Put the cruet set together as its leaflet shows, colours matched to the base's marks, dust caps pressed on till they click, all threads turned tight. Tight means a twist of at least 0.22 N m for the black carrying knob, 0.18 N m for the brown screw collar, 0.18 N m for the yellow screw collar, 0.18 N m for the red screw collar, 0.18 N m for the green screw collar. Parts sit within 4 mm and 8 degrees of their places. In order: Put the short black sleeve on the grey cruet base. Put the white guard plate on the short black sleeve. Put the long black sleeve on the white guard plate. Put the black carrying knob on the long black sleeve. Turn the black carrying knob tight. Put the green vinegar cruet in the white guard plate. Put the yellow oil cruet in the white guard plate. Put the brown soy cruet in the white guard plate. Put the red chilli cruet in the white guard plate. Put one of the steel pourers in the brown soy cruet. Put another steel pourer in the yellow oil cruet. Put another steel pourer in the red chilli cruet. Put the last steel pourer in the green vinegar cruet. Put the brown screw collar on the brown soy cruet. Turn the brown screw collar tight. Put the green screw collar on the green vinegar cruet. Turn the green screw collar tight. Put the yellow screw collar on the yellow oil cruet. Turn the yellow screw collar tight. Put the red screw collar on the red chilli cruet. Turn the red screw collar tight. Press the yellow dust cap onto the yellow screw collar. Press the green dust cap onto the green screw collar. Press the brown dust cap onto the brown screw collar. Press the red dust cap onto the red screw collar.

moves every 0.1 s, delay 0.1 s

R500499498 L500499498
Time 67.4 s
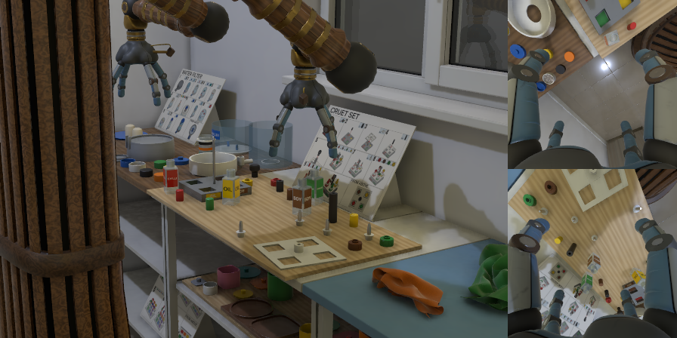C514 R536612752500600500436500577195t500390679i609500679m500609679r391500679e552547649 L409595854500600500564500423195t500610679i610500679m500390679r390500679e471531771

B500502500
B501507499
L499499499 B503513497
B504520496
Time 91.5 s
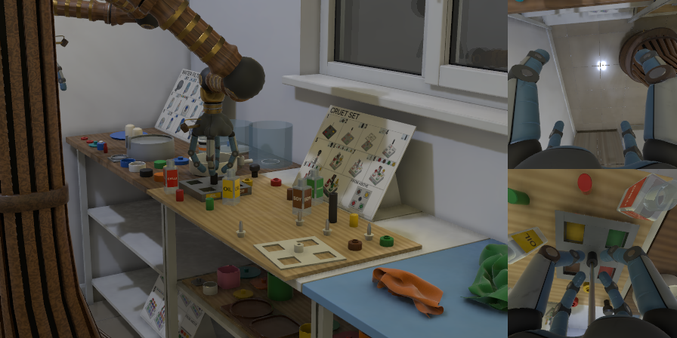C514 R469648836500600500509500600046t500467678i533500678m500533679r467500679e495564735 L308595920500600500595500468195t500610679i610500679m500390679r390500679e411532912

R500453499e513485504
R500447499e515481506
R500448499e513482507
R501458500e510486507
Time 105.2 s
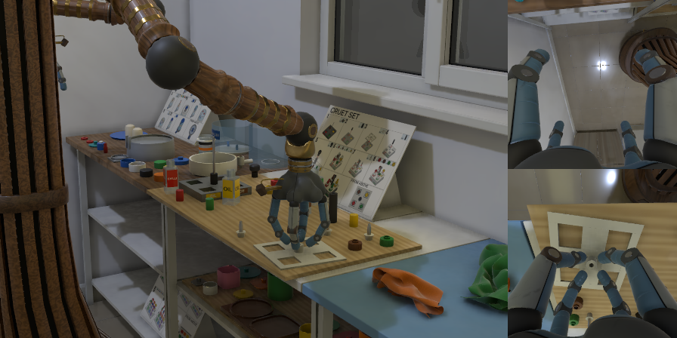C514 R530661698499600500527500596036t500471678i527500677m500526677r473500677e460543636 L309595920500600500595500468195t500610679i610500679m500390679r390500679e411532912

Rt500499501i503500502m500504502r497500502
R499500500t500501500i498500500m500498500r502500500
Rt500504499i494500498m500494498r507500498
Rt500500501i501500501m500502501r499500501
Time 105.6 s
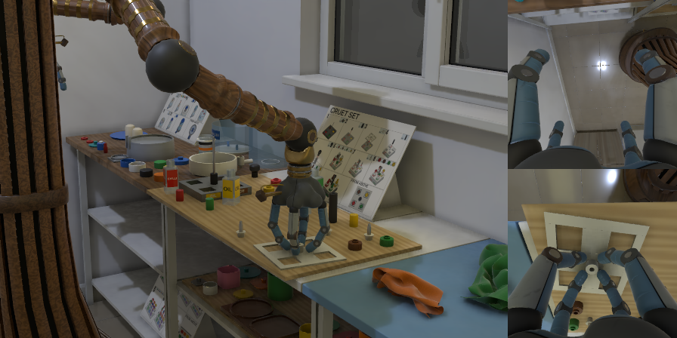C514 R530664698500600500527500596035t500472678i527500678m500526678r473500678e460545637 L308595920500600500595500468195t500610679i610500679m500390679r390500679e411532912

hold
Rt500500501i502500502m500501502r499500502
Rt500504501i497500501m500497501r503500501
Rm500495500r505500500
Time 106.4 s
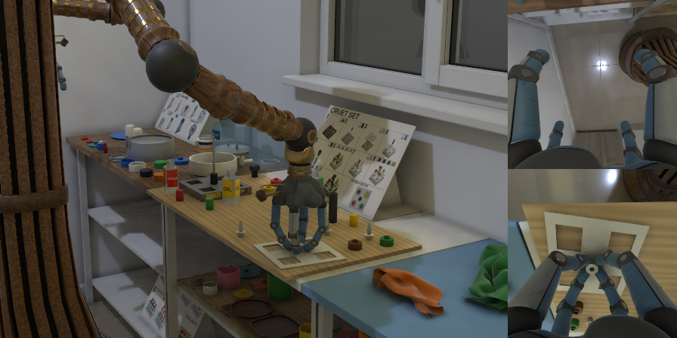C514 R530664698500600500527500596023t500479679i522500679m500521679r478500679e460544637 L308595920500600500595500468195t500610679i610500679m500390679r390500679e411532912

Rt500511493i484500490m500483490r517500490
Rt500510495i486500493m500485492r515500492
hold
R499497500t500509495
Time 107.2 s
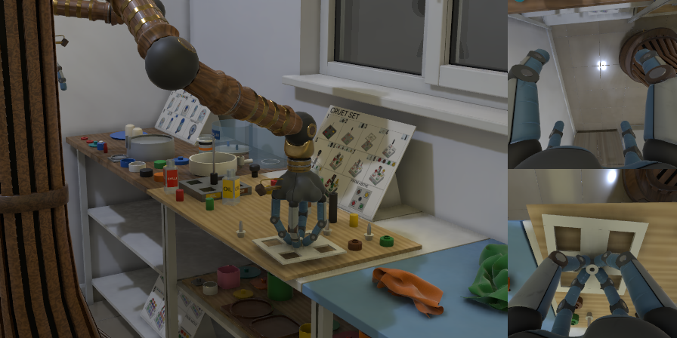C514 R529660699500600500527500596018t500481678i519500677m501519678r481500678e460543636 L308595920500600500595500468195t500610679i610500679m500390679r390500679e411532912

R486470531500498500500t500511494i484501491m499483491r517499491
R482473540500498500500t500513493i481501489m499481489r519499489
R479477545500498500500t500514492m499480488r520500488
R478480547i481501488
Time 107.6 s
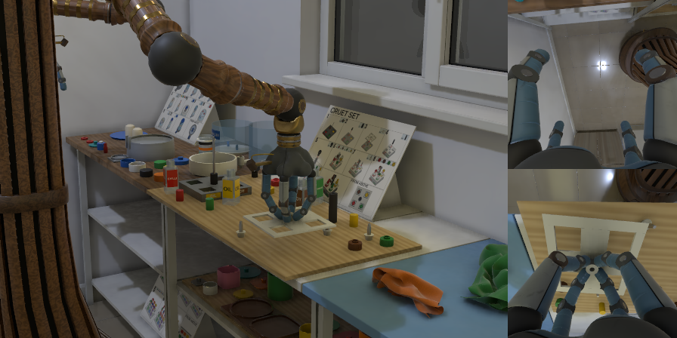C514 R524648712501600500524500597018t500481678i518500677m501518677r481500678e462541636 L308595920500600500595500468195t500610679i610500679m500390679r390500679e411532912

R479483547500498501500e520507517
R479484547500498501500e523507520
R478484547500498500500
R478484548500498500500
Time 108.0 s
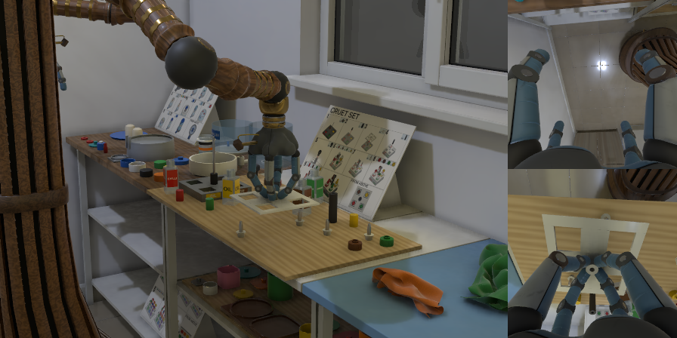C514 R514639735500600500521500598018t500481678i518500677m501518677r481500677e469544642 L308595920500600500595501468195t500610679i610500679m500390679r390500679e411532912

R478484547500498500500
R478484547500498500500
R478484547501498500500
R478484547501498500500
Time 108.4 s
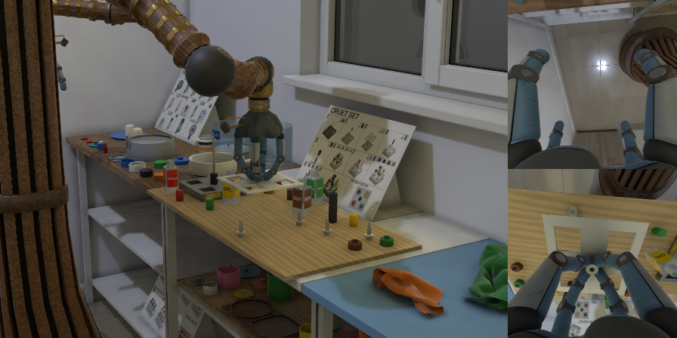C514 R504632756501600500518500598018t500481678i518500677m501518677r481500677e478549654 L308595920500600500595501468195t500610679i610500679m500390679r390500679e411532912

R478484547500498500500
R478484548500498501500
R478484547501498500500
R478484547501498500500m498481489r520499489
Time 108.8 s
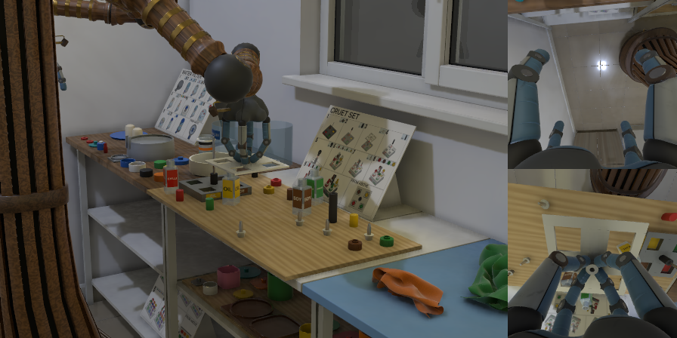C514 R495625778500600500516500599018t500481678i518500677m501518677r481500677e487556672 L308595920500600500595501468195t500610679i610500679m500390679r390500679e411532912

R478484547500498500500
R478484546500498500500
R478484547501498500500
R479484546e511503553
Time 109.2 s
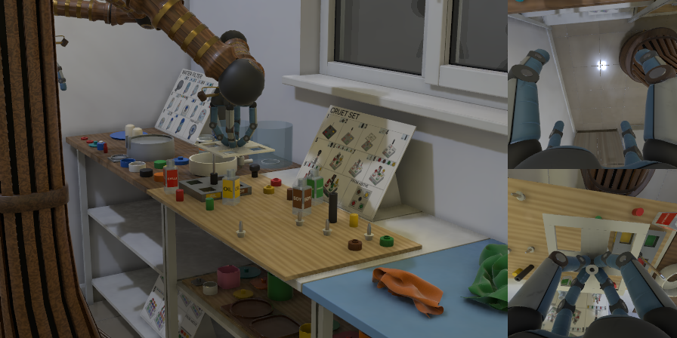C514 R485618799500600499513501599018t500481678i518500677m500518677r481500678e494561694 L308595920500600500595500468195t500610679i610500679m500390679r390500679e411532912

R478485546501498500500e518491554
R478486546e529472555
R479487547501498500500e526468556
R480488545501498500500e511481554
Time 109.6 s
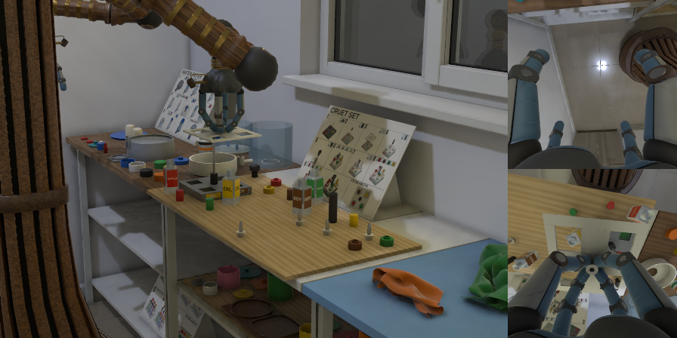C514 R477613818500600499511501599018t500481678i518500677m500518677r481500678e503556718 L308595920500600500595500468195t500610679i610500679m500390679r390500679e411532912

R483494537501498500500e500494542
R487502526e496500529
R493511513e496504512
R498517502
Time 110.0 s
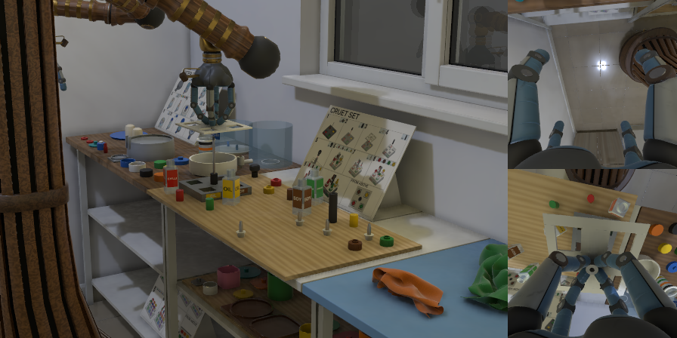C514 R469611836500600499508501600018t500481678i518500677m500518677r481500678e505551738 L308595920500600500595500468195t500610679i610500679m500390679r390500679e411532912

R501513497
R501506498
hold
hold
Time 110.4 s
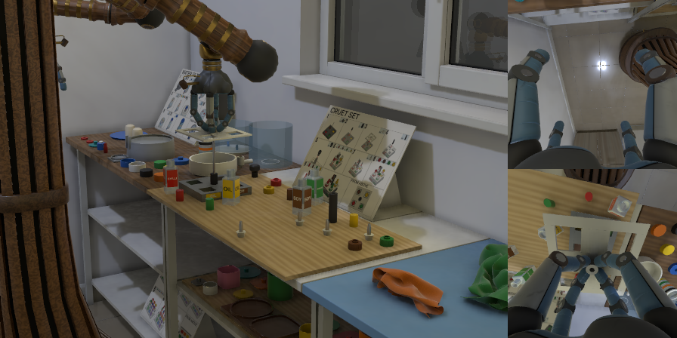C514 R469616836500600500508500600018t500481678i518500677m500518677r481500678e503553738 L308595920500600500595500468195t500610679i610500679m500390679r390500679e411532912

hold
R500499498
hold
hold
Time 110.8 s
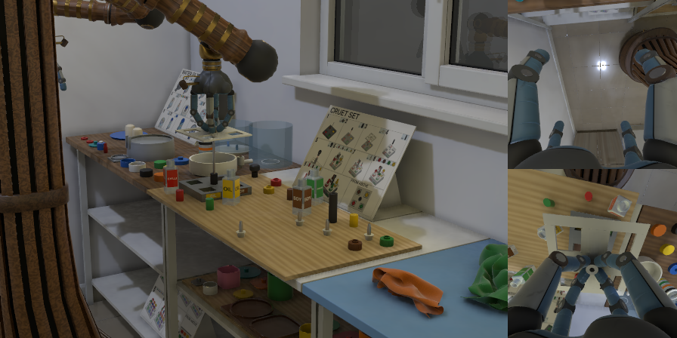C514 R469616836500600500508500600018t500481678i518500677m500518677r481500678e503553738 L308595920500600500595500468195t500610679i610500679m500390679r390500679e411532912

R500499497
R500499497
R500499497
hold
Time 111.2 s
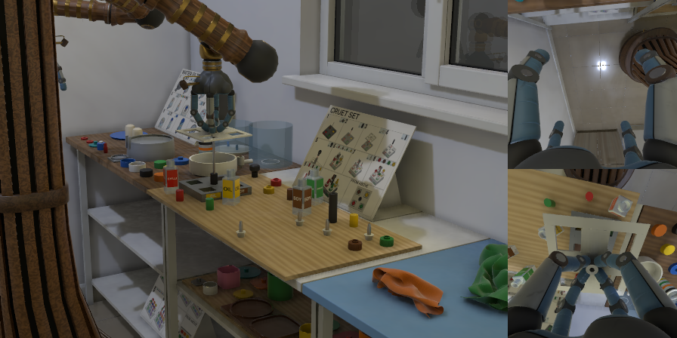C514 R469616836500600500508500600018t500481678i518500677m500518677r481500678e503554737 L308595920500600500595500468195t500610679i610500679m500390679r390500679e411532912

Ri481500489m500481489r520499488
hold
hold
hold
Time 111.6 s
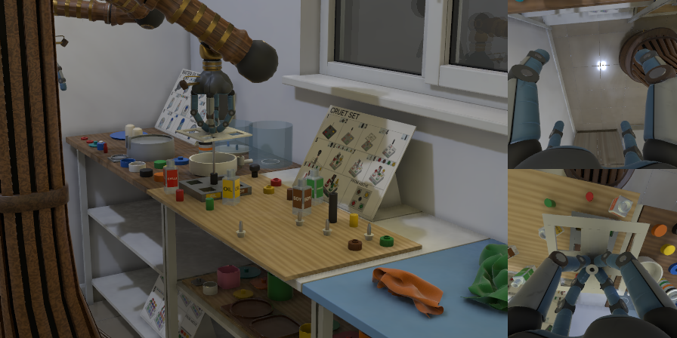C514 R469616835500600500508500600018t500481678i518500677m500518677r481500678e503554737 L308595920500600500595500468195t500610679i610500679m500390679r390500679e411532912

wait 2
R500500499
R500501499500501500500
R499502499500502500500
R499502499501503500500
R499502499
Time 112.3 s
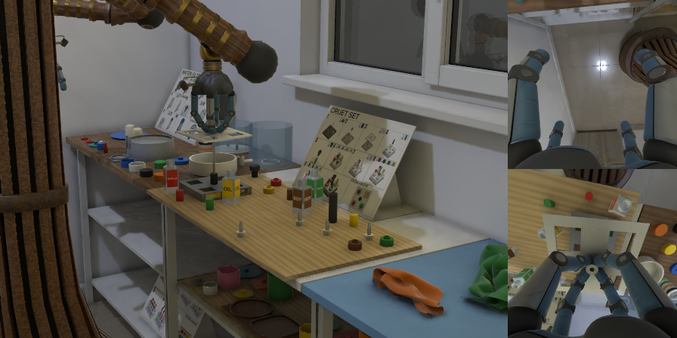C514 R470617836500600500509500600018t500481678i518500677m500518677r481500678e503554737 L308595920500600500595500468195t500610679i610500679m500390679r390500679e411532912

R500503498500501500500
R500504499
R499505499
R499505499
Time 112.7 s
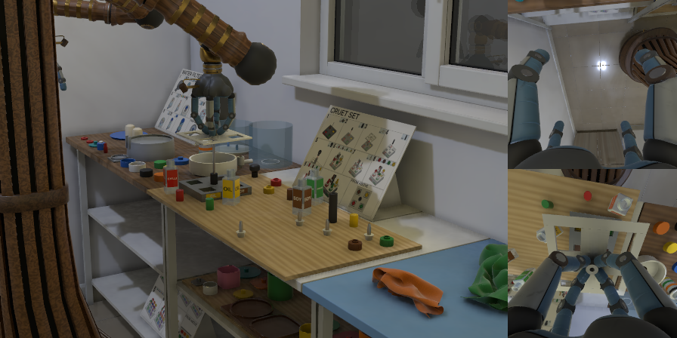C514 R470619836500600500512500599018t500481678i518500677m500518677r481500678e502555737 L308595920500600500595500468195t500610679i610500679m500390679r390500679e411532912

R500504498
R500502498
hold
Rm498482489
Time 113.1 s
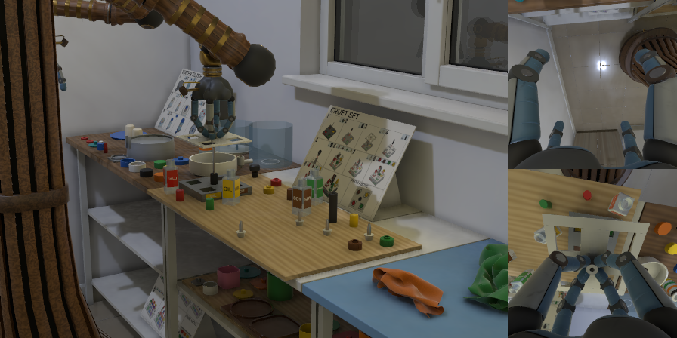C514 R469621836500600500512500599018t500481678i518500677m500518677r481500678e502556737 L308595920500600500595500468195t500610679i610500679m500390679r390500679e411532912

hold
hold
R499508499
R499518499
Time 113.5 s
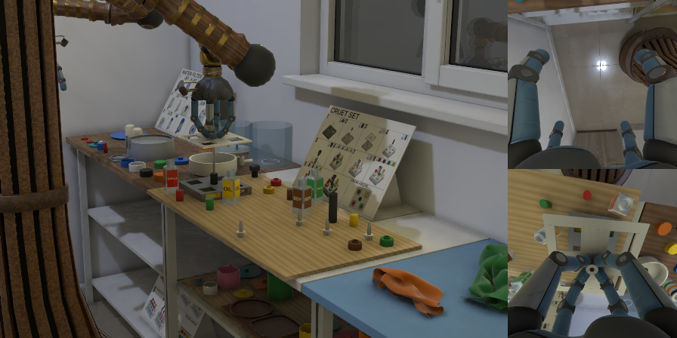C514 R470622836500600500512500599018t500481678i518500677m500518677r481500678e502556737 L308595920500600500595500468195t500610679i610500679m500390679r390500679e411532912

R500529498e494507499
R500537498e493509498
R500541498e490512499
R499538498e490512499
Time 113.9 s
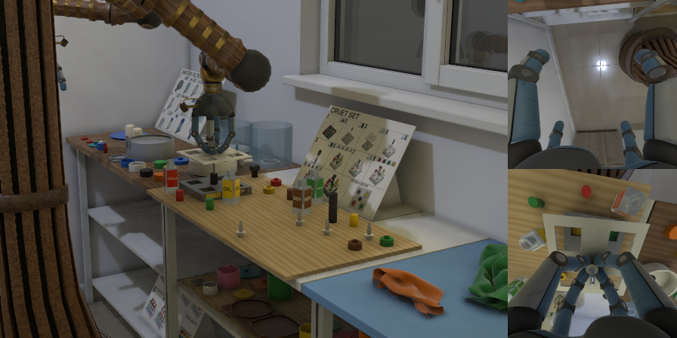C514 R470634836500600499512501599018t500481678i518500677m500518677r481500678e499559736 L308595920500600500595500468195t500610679i610500679m500390679r390500679e411532912

R499529499e492509500
R500519499e495506501
R500510498
R499503498
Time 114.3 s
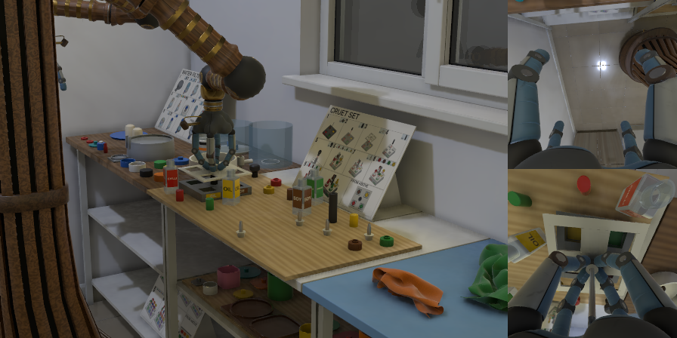C514 R470648836500600500512500599018t500481678i518500677m500518677r481500678e495564736 L308595920500600500595500468195t500610679i610500679m500390679r390500679e411532912

hold
hold
R500500499
Rt500511494i485500492m499486493r516499491
Rt500504498i495500497m500495498r505500497
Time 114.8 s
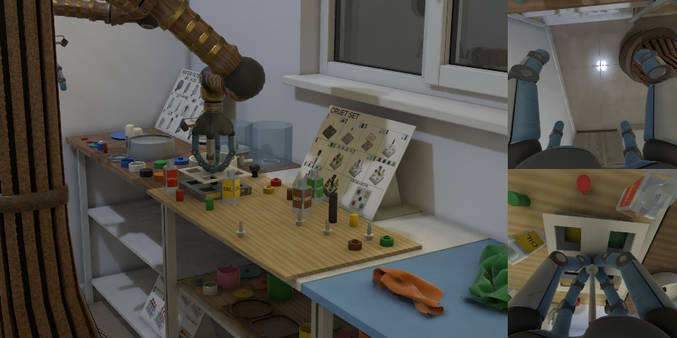C514 R469649836500600500512500599018t500481678i518500677m500518677r481500678e495564736 L308595920500600500595500468195t500610679i610500679m500390679r390500679e411532912

Rt500499500i501500500m500501500r499500500
Rt500498500i501500500r499500500
Rt500498500i501500500m500502500r498500500
Rt500498500i502500500m500502500r498500500
Rt500494500i506500500m500506500r494500500
Rt500492501i508500501m500508501r492500501
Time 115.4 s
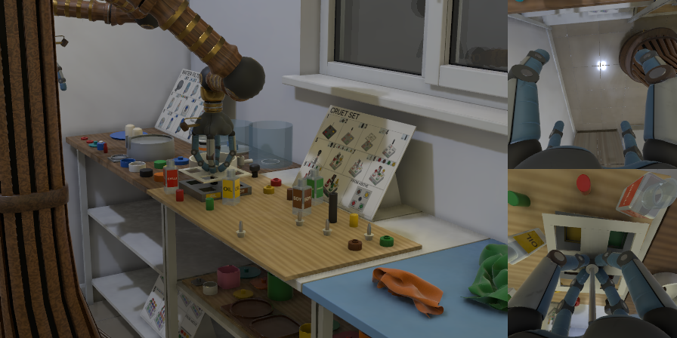C514 R470649836500600500512500599022t500479678i521500677m500521678r479500678e495564736 L308595920500600500595500468195t500610679i610500679m500390679r390500679e411532912

Rt500491501i506500501m499509501r491500501
Rt500493501m499508501r493500501
Rt500494501i502500501r494500501
Rt500497500i501500500m500502500r498500500
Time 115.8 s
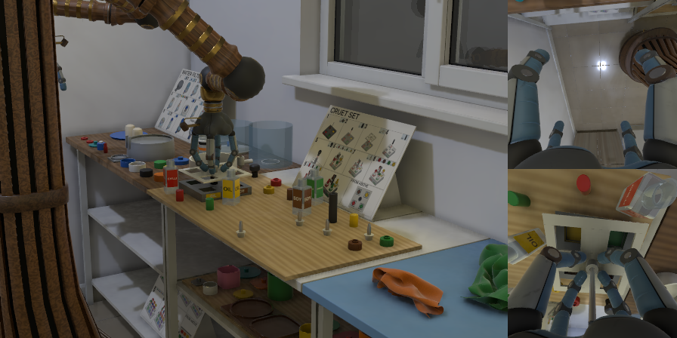C514 R470649836500600500512500599039t500471678i527500678m500529678r471500678e495564736 L308595920500600500595500468195t500610679i610500679m500390679r390500679e411532912

Rt500506498i492500497m500491497r509500497
Rt500513495i484500492m500482492r518500492
R499498499t500517493i479500489m500477489r523500489
R499491499t500511495i485500492m500484492r516500492
R500481498t500503499i491501496m500493497r508500496
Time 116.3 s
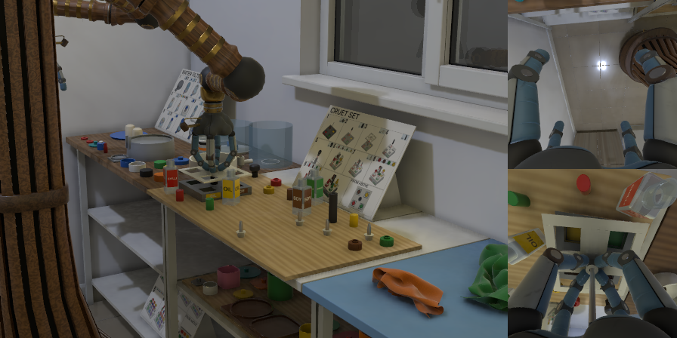C514 R469649836500600500512500599019t500479674i519499674m500518673r480500674e495564736 L308595920500600500595500468195t500610679i610500679m500390679r390500679e411532912

R500466498t500499501i497501499m500498500r503500499
R500453498t500498502i499501500m500501501r501500501e512485503
R500448498t500497502i500501500m500502501r499500501e514482505
R500451498t500496502i502501501m500503502r498500501e513483506
